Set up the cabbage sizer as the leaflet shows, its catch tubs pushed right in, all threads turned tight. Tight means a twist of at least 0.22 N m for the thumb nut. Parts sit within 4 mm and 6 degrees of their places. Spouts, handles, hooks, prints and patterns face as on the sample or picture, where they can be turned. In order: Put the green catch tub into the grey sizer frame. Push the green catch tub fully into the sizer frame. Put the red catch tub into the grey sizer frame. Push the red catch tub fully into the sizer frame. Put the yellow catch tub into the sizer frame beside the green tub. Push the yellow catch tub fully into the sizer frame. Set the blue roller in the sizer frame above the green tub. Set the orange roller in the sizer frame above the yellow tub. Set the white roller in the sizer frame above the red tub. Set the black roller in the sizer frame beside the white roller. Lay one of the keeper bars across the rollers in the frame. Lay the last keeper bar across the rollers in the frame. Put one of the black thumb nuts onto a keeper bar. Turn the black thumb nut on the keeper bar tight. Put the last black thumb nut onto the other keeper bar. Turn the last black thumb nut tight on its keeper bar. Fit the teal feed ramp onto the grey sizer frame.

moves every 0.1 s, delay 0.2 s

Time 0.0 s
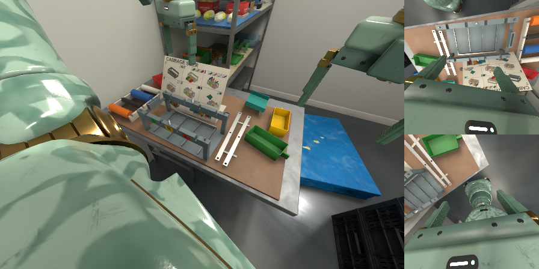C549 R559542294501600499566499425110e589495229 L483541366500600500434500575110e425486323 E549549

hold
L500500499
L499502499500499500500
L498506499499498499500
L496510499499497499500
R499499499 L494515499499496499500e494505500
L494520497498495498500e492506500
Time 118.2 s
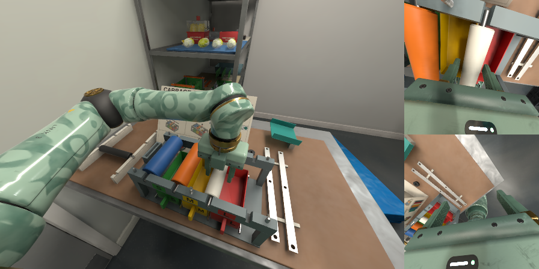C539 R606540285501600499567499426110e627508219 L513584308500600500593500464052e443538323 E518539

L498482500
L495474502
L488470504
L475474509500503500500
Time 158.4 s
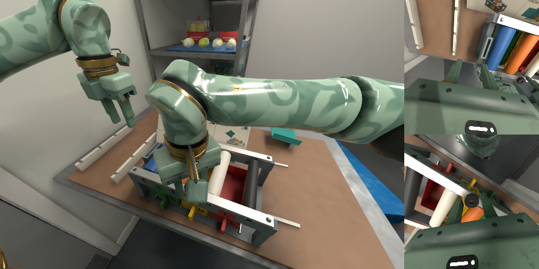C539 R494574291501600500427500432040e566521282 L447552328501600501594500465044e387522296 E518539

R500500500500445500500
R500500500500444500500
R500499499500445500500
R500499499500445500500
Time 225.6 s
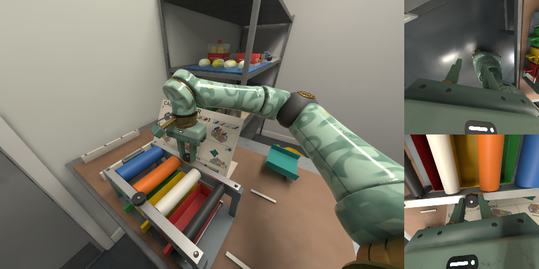C533 R489577332501600500424500564029e560535331 L392554259500600501590500543044e373524193 E472533

R500500500499555500500
R500500500500556500500
R500500500500555500500
R500500500500551500500
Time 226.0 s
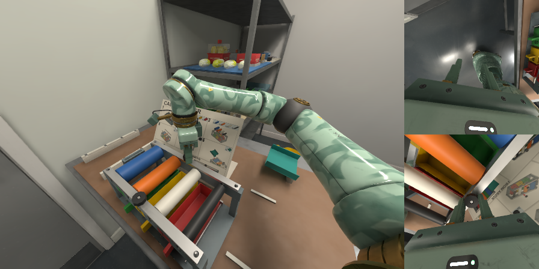C533 R489577332501600500495500600029e559540332 L392554259500600501590500543044e373524193 E472533

R500500500500532500500
R501500500500512500500
hold
hold
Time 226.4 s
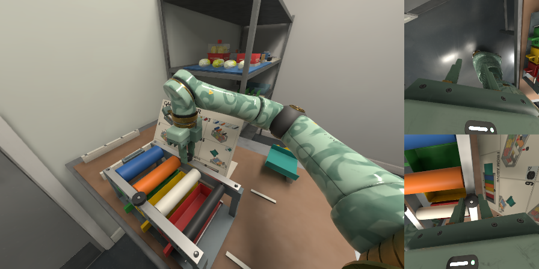C533 R488577332500600500553500585029e558543332 L392554259500600501590500543044e373524193 E472533

R500500500500477500510
R500500500500455500500
R500500500500446500500
R500499499500446500500
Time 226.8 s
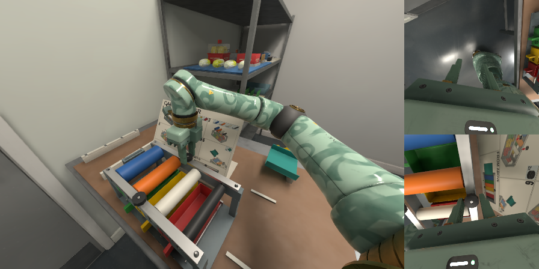C533 R488578332501600500523500597039e559541332 L392554259500600501590500543044e373524192 E472533

R500499499500446500500
R500499499500446501500
R501499500500446501500
R501499500500446500500
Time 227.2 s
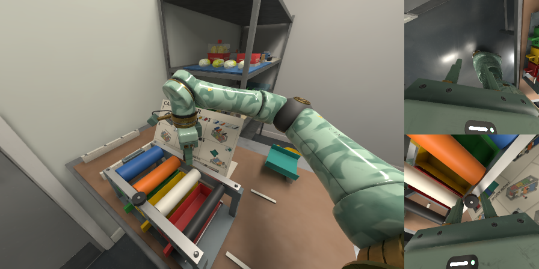C533 R488578332501600500454501589039e560536331 L392554259500600501590500543044e373524193 E472533

R500499499500447500500
R500500499500447501500
R500500499500446501500
R500499499500446500500
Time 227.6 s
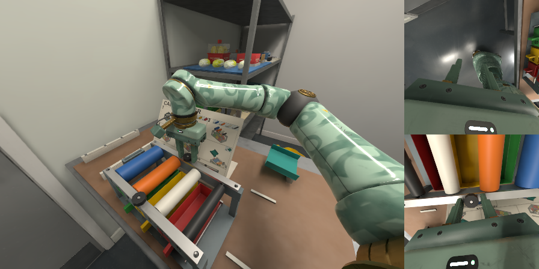C533 R488578332501600499402501519039e561531331 L392554259500600501590500543044e373524193 E472533

R500499499500446500500
R500499500500446501500
R501499500500446501500
R501499499500446501500
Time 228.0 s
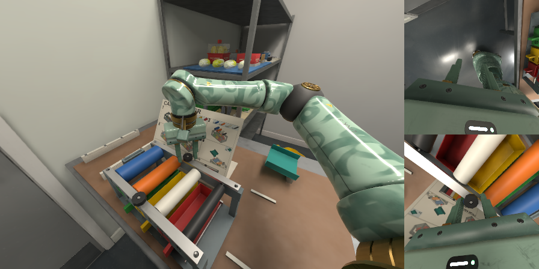C533 R488578332501600500413501451039e561527330 L392554259500600501590500543044e373524193 E472533

R501500499500446500500
R500499500500446500500
R500499500500446500500
R500499500500446501500
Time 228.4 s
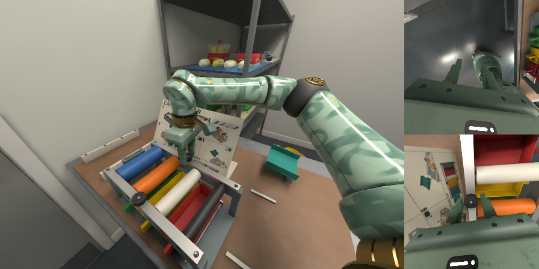C533 R489578332501600500476500403039e561524329 L392554259500600501590500543044e373524193 E472533

R501500499500446501500
R501499499500447501500
R501499499500447500500
R500500500500446500500
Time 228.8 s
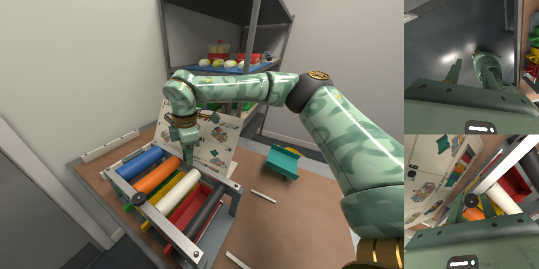C533 R489577332501600500561499421039e561521328 L392554259500600501590500543044e373524193 E472533

R500500500500446500500
R500499500500453500488
R500499499500490500500
R500499499500529500500
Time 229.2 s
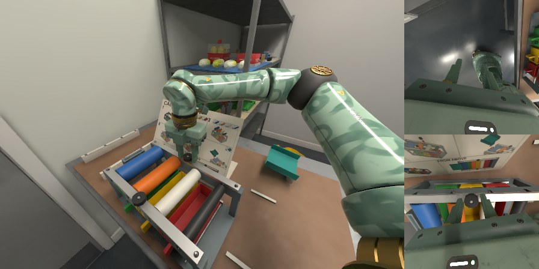C533 R489578332501600500597499478039e561519328 L392554259500600501590500543044e373524193 E472533

R500499499500548500500
R500499499500552500500
R500499499500552500495
R500499499500552500500
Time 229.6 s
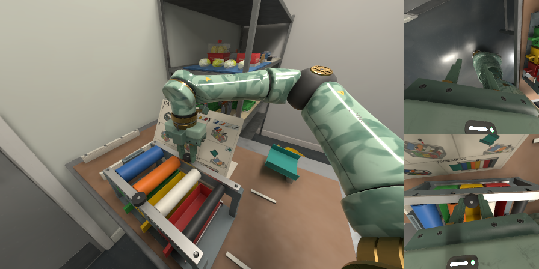C533 R489578332501600500581499441031e561521328 L392554259500600501590500543044e373524192 E472533

R500499499500552500500
R500499499500551499500
R500499499500552499500
R500500499499552500500
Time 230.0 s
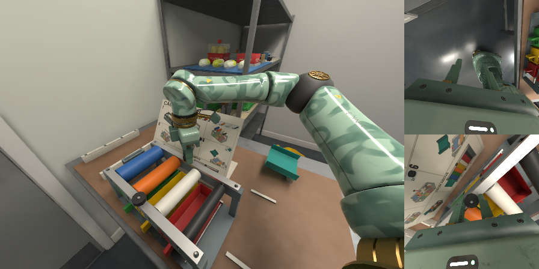C533 R489578332501600500517500401030e561523329 L392554259500600501590500543044e373524192 E472533

R500500499499552500500
R500500499499552499500
R500500499499551499500
R500500499499552500500
